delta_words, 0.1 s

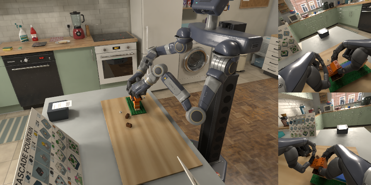R -39 573 1064, 16 70 -69, -97 -1 -23, 26, tips 16 25 124, 24 66 126, 6 66 125, -10 40 59, -21 39 53. L -27 572 1015, -8 94 33, 98 0 22, 16, tips 17 -25 107, 18 -66 109, 7 -45 63, -11 -43 56, -22 -42 51. Base. Camera 699, -1 47 88, 100 3 0

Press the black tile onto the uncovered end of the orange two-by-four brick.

R down 6 tipaway 1 close 15t500521494i498488497m499492497r500501499l500501499 L down 5 near 1 ccw 1 close 15t500495497i501507497m500500499r500500500l501500500 B500500500
